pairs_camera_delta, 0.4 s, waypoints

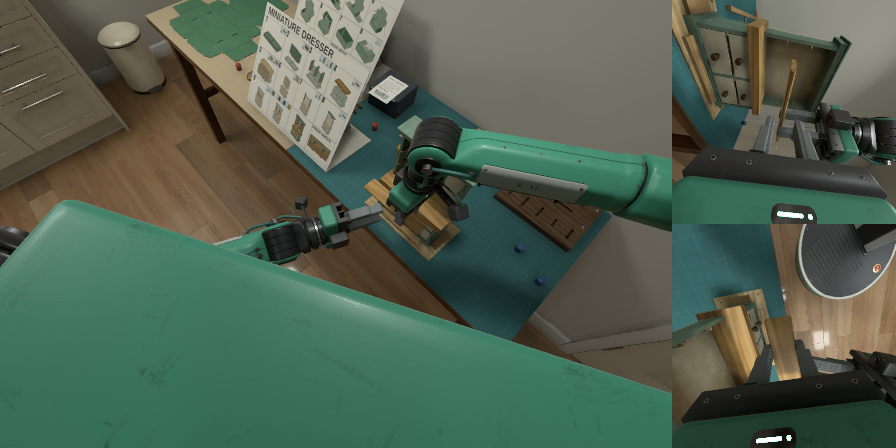R 151 -21 658, 0 46 89, -75 59 -30, 34. L 85 -22 664, 95 -29 15, 0 -46 -89, 28. Base. Camera 755, 0 -47 -89

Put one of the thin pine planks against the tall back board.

R: position x=+0 y=+1 z=+0 grip=-10 | L: position x=+35 y=-16 z=+9 | base forward=+0 left=+0 turn_left=+0.0
